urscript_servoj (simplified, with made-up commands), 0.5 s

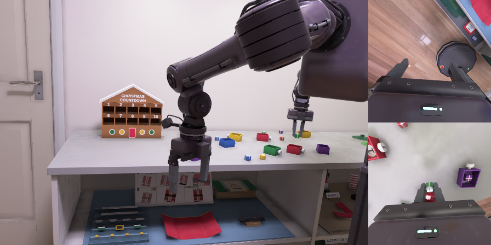R joints 80 96 -107 112 -64 -9 -14, 306 -455 75, 0 0 -100, -89 -46 0, 20. L joints -50 73 27 123 -76 -22 110, 270 387 72, 0 0 -100, 0 -100 0, 110. Torso joints 767. Base. Camera -180 930 372, 65 -73 -20, -74 -67 6
right: servoj([1.3931, 1.6754, -1.8678, 1.9505, -1.1176, -0.1548, -0.2432])
right: rq_move(208)
left: servoj([-0.8752, 1.2759, 0.4784, 2.1519, -1.3191, -0.3831, 1.9136])
left: rq_move(0)
set_torso([0.767])
set_base([0.000, 0.000, 0.0000])

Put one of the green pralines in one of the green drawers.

right: servoj([1.4078, 1.4312, -1.8664, 2.0881, -1.1813, -0.2376, 0.4421])
right: rq_move(215)
left: servoj([-0.8748, 1.2774, 0.4708, 2.1480, -1.3103, -0.3849, 1.9095])
set_torso([0.769])
set_base([0.000, 0.000, -0.0002])
